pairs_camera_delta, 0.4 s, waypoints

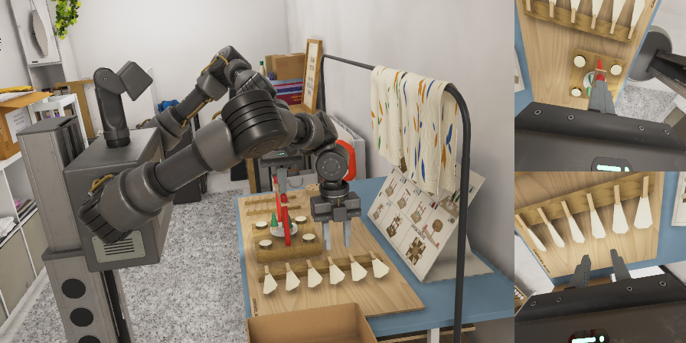R 195 173 1062, 11 94 32, 99 -13 5, 36. L 71 46 1213, 9 94 32, -99 11 -6, 0. Base. Camera 1407, -11 -94 -32

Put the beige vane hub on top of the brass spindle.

R: position x=+0 y=+0 z=+0 | L: position x=+12 y=-59 z=+38 rotation rx=-0.9 ry=-7.9 rz=-2.8 grip=+13 | base forward=+0 left=+0 turn_left=+0.0
